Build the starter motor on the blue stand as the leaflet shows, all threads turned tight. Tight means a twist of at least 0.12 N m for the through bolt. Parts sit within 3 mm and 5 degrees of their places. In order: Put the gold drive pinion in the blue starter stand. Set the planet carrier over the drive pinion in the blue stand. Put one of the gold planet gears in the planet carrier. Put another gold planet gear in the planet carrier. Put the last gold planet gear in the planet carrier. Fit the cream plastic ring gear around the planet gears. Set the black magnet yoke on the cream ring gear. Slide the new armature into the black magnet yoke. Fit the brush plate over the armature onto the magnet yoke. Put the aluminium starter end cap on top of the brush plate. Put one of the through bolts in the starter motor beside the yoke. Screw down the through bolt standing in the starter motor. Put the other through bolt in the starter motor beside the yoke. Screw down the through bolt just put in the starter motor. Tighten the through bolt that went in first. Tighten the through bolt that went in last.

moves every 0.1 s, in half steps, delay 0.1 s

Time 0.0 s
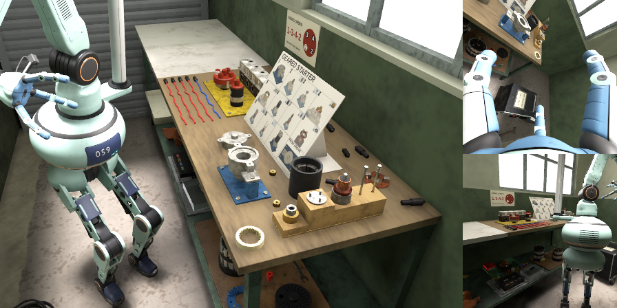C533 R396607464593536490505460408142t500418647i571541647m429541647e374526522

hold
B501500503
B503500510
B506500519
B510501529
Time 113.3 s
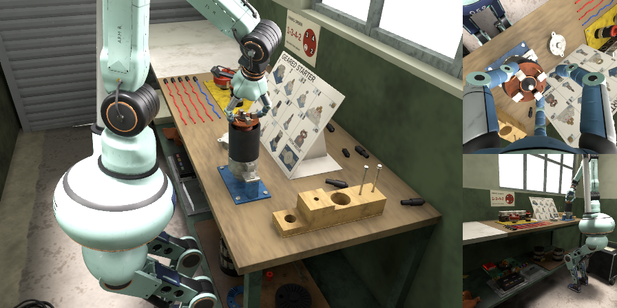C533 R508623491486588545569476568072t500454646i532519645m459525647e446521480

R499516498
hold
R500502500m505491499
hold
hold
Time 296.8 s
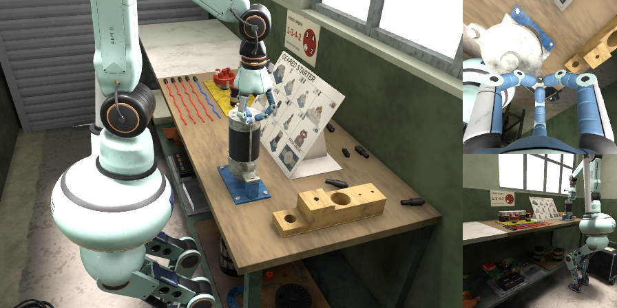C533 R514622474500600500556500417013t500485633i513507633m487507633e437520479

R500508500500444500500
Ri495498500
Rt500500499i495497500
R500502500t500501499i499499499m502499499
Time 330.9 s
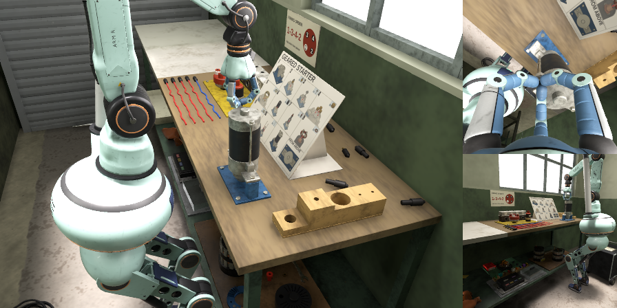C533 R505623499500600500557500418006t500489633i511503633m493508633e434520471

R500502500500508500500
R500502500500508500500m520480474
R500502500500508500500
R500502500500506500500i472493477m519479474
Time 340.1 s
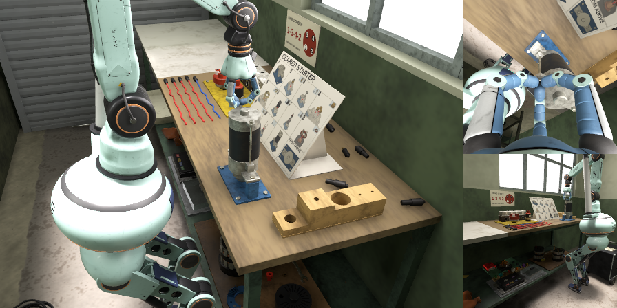C533 R505623500500600500554500416006t500489632i510505633m490505633e434520472

R500500500500508500500
R500500500501508502500t500511492i485493488m514492488
R500500500500508500500
R500500500500510500500i484492487m515490487
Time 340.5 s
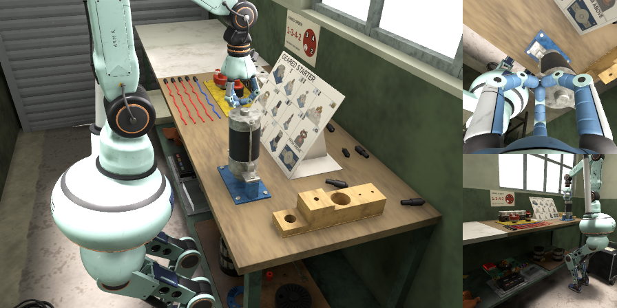C533 R505623500500600500549500413006t500489633i510505633m491506633e434520472

R500500500500510500500t500512491i483492486m515490486
R501500502500508500500
R501500502500508500500t500513490i482492485m516489485
R500500500500508500500i481491484m517488484
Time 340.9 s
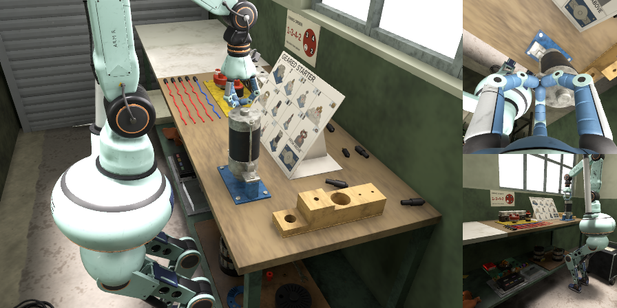C533 R505623500500600500543500410005t500490633i510505633m491506633e434520472

R500500500500508500500i482492485m516488485
R500500500500506500500
Rm515488485
Ri481493485
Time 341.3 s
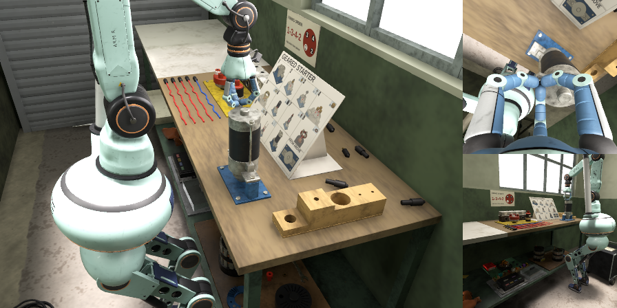C533 R505623500500600500537500407005t500490633i510504633m491506633e434520472

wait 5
R501500502500502500500
R501500502500504500500
R500500500500508500500i480493484m516486484
R500500500500508500500m515487484
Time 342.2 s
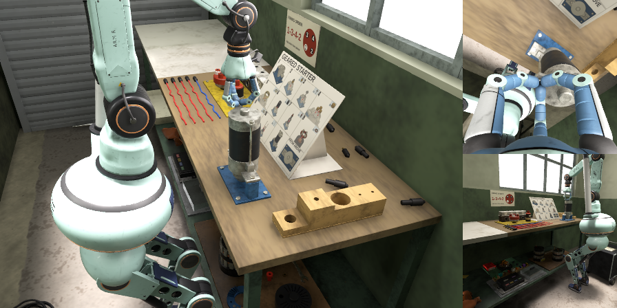C533 R505623500500600500535500406005t500490633i510504633m491506633e434520471

R500500500500508500500i480494485m514487485
R500500500500508500500
R500500500500510500500m514486485
R500500500500510500500i480495485
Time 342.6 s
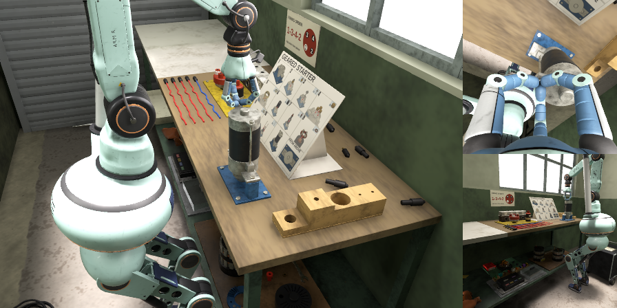C533 R505623500500600500529500404005t500490633i510504633m491506633e434520472

R500500500500508500500
R500500500500508500500
R500500500500508500500
R500500500500508500500
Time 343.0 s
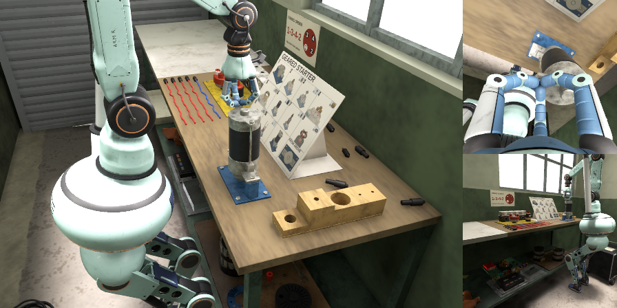C533 R505623500500600500523500403005t500490633i510504633m491506633e434520472

R500500500500508500500
R500500500500508500500
R500500500500508500500
hold
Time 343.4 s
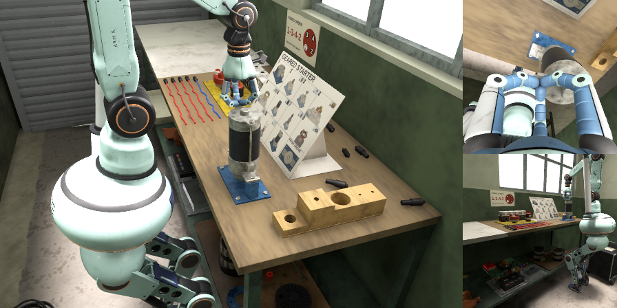C533 R505623500500600500517500401005t500490633i509504633m492506633e434520472

R500500500500502500500i481496485m513485485
Rt500514489i480493483m516485483
Rt500516487i478492480m518485480
Rt500517485i477490477m521485477
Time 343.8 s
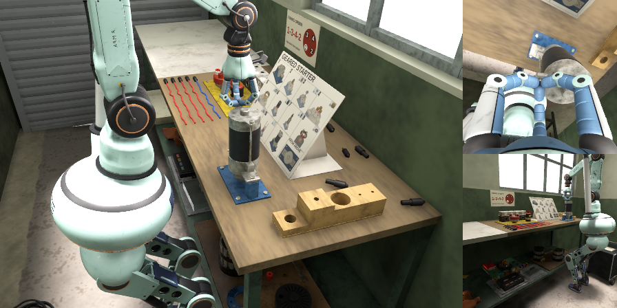C533 R505623500500600500515500401004t500490633i508506633m491504633e434520472

hold
hold
R500500500500504500500
R500500500500506500500
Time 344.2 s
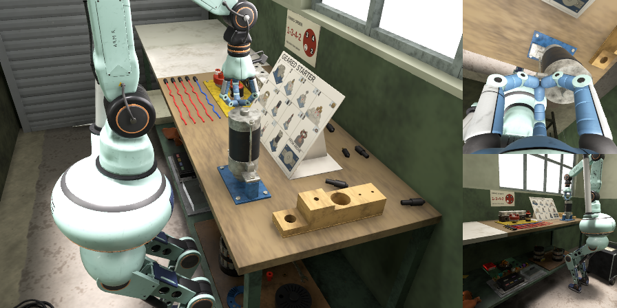C533 R505623500500600500514500401004t500490632i509506633m491505633e434520472

R500500500500508500500t500516487i478491480m519485480
R500500500500508500500t500512490i482494485m514487485
R500500500500508500500t500514489i480492483m516486483
R500500500500510500500t500515487i478491480m518485480
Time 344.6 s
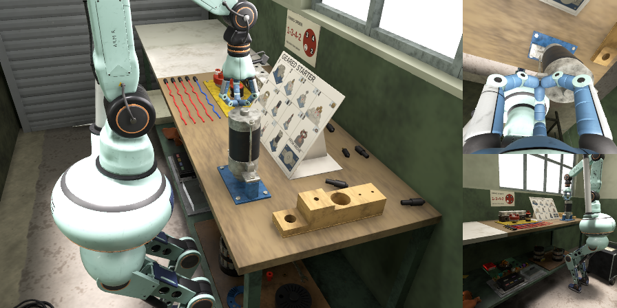C533 R505623500500600500509500400004t500490632i509506633m491505633e434520472

R500500500500510500500t500517485i476490477m520485477
R500500500500510500500
hold
R500500500500504500500
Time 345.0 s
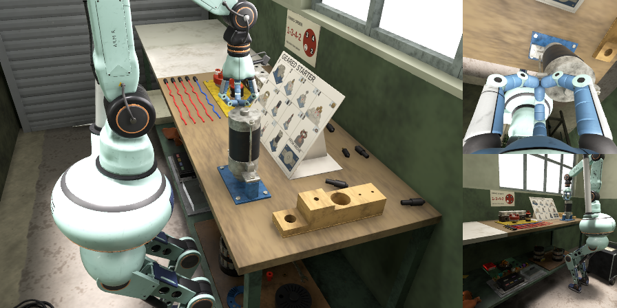C533 R505623500500600500503500400004t500490632i509506633m491505633e434520472

R500500500500504500500
R500500500500506500500
hold
R500500500500504500500
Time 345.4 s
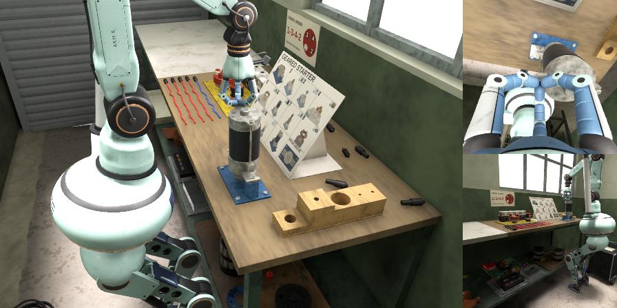C533 R505623500500600500500500400004t500490632i509506633m491505633e434520471

R500500500500504500500
R500500500500504500500
R500500500500504500500
R500500500500504500500
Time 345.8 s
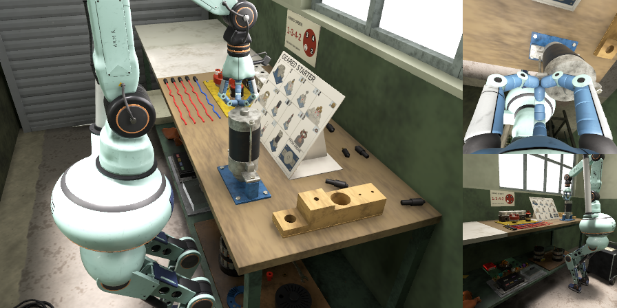C533 R505623500500600500499500400004t500490632i509506633m491505633e434520471

R500500500500504500500
R500500500500506500500
R500500500500508500500
R500500500500508500500
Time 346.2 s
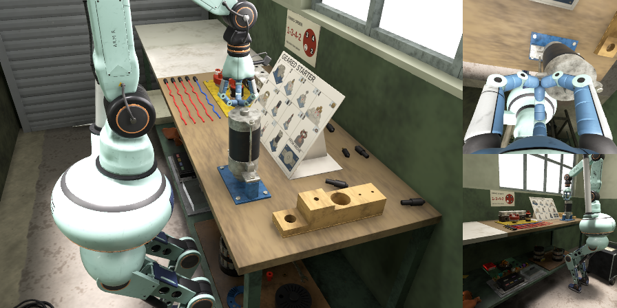C533 R505623500500600500496500400004t500490632i509506633m491505633e434520471

hold
hold
hold
hold
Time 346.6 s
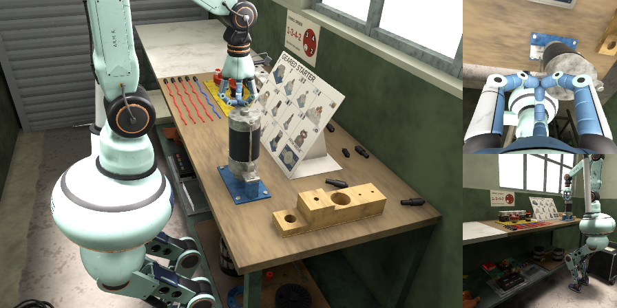C533 R505623500500600500494500400004t500490632i509506633m491505633e434520471

Rt500516486i478489479m520486479
Rt500508494i488495491m510492491
Rt500499500i499500500m501500500
Rt500497500i502501500m498501500
Rt500495500i504502500m496502500
Rt500493500i507504500m493504500
